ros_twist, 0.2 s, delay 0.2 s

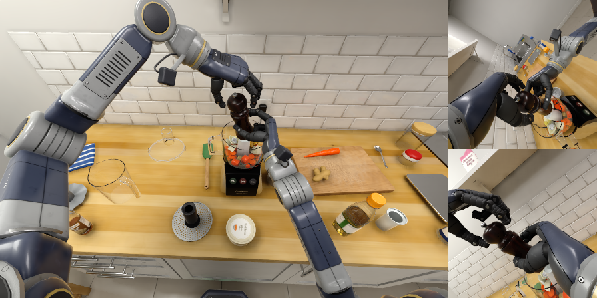R 541 -35 333, 59 81 -7, 78 -53 34, 35, tips 15 21 124, 23 71 125, 6 71 125, -10 43 56, -22 42 51. L 522 -17 406, 26 -22 -94, 11 97 -20, 63, tips 15 -8 124, 24 -86 125, 7 -86 126, -10 -40 66, -21 -39 59. Base. Head 2 46. Camera 115 3 657, 69 2 -72, 4 -100 0

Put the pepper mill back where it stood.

right_twist: {linear: {x: 0.000, y: 0.002, z: 0.000}, angular: {x: 0.00, y: 0.00, z: 0.00}}
right_gripper: {position: 0.020}
right_thumb: {thumb_x: 0.000, thumb_y: 0.000, thumb_z: 0.000}
right_index: {index_x: 0.000, index_y: 0.000, index_z: 0.000}
right_middle: {middle_x: 0.000, middle_y: 0.000, middle_z: 0.000}
right_ring: {ring_x: 0.000, ring_y: 0.000, ring_z: 0.000}
right_little: {little_x: 0.000, little_y: 0.000, little_z: 0.000}
left_twist: {linear: {x: 0.002, y: 0.005, z: -0.006}, angular: {x: -0.67, y: 0.28, z: 1.33}}
left_gripper: {position: 0.064}
left_thumb: {thumb_x: 0.000, thumb_y: 0.000, thumb_z: 0.000}
left_index: {index_x: 0.000, index_y: 0.000, index_z: 0.000}
left_middle: {middle_x: 0.000, middle_y: 0.000, middle_z: 0.000}
left_ring: {ring_x: 0.000, ring_y: 0.000, ring_z: 0.000}
left_little: {little_x: 0.000, little_y: 0.000, little_z: 0.000}
cmd_vel: {linear: {x: 0.000, y: 0.000}, angular: {z: 0.00}}
head: {pan: 0.00, tilt: 0.00}
